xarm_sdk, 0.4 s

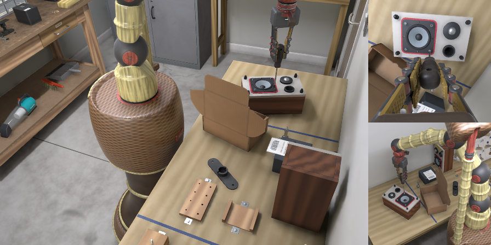R 527 271 280, -1 -1 -100, 88 48 -1, 29. Base. Camera 692 -876 935, -35 66 -66, 91 41 -7
arm.set_servo_cartesian([526.9, 270.9, 280.4, -179.4, 0.3, 118.8])
arm.set_gripper_position(188)
base.move(0.0, 0.0, 0.0)

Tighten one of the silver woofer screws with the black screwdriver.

arm.set_servo_cartesian([525.9, 270.7, 280.2, -179.7, 0.2, 128.2])
arm.set_gripper_position(134)
base.move(0.0, -0.1, 0.0)
